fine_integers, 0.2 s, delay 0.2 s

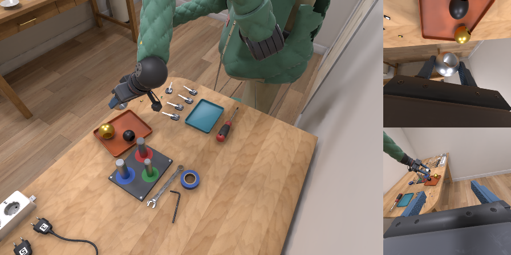R 581 -29 273, 48 85 -24, 87 -50 -4, 110. L 640 483 140, 58 -26 -77, 68 67 28, 55. Camera 483 1030 694, -10 -60 -79, -99 11 4
58058,-2898,27305,-17994,-10108,-13851,11000,64009,48309,14022,10544,22184,181,5511

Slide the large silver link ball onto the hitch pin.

58076,-2863,27281,-17992,-10118,-13857,11000,63795,50950,16406,15904,17915,3526,4510
